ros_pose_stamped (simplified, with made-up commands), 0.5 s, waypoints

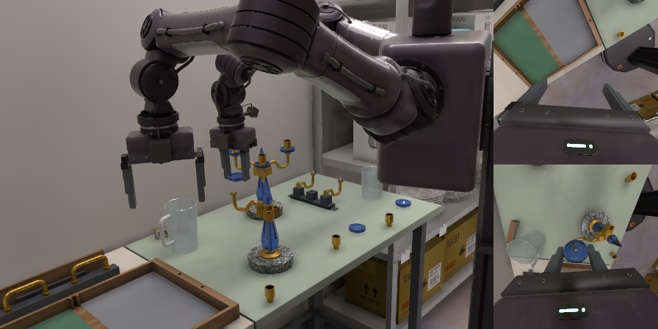R 508 -24 226, -4 0 -100, -99 12 4, 46. L 441 360 317, 0 0 -100, -84 -55 0, 110. Base. Camera -75 1038 638, 44 -85 -30, -89 -44 -6
right_pose: {position: {x: 0.5075, y: -0.0238, z: 0.2259}, orientation: {x: 0.661, y: -0.750, z: -0.015, w: 0.016}}
right_gripper: {position: 0.0459}
left_pose: {position: {x: 0.4407, y: 0.3597, z: 0.3174}, orientation: {x: 0.880, y: -0.475, z: -0.001, w: 0.001}}
left_gripper: {position: 0.1100}
base: {forward: 0.0000, left: 0.0000, turn_left: 0.000}

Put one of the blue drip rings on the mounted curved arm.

right_pose: {position: {x: 0.5154, y: -0.0168, z: 0.2161}, orientation: {x: 0.655, y: -0.755, z: -0.013, w: 0.013}}
right_gripper: {position: 0.0422}
left_pose: {position: {x: 0.4405, y: 0.3595, z: 0.3175}, orientation: {x: 0.880, y: -0.475, z: -0.001, w: 0.000}}
